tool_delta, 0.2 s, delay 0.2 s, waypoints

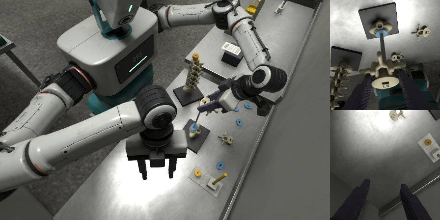R -8 508 96, 1 97 -25, 100 1 6, 61. L 169 551 359, -37 88 28, -61 0 -79, 52. Base. Camera 873, 2 86 51, 100 -2 0

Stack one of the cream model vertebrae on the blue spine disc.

R500500500499500501500 L502500513500500500495 B500500500
